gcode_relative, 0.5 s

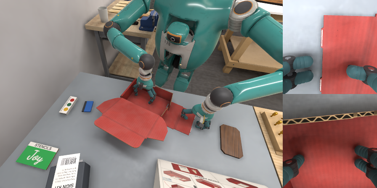R 437 -16 19, 7 2 -100, -5 100 1, 79, tips 0 -49 145, 12 46 146, -12 47 146. L 427 268 11, 1 -15 -99, 9 -98 15, 45, tips 0 32 130, 12 -31 131, -12 -31 131. Base. Camera 830 215 607, -54 -34 -78, -56 83 2

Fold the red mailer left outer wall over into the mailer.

T1 G91 G1 X0.0 Y-0.3 Z0.0 A0.0 B0.0 C0.0 S80.4
T1 M100 (index) 0.0 3.0 0.6
T2 G91 G1 X-0.9 Y0.4 Z-0.2 A0.0 B0.0 C0.0 S44.8
